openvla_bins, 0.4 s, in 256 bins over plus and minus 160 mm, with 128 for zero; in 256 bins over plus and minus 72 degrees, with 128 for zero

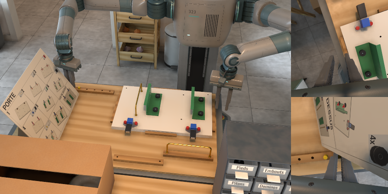R -377 -57 1771, 1 76 65, -92 -25 31, 10. L 331 39 1508, 1 76 65, -95 -19 24, 30. Base. Camera 1935, -1 -76 -65

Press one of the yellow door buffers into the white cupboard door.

129 115 116 128 128 128 0 128 128 128 128 128 128 60 128 128 128
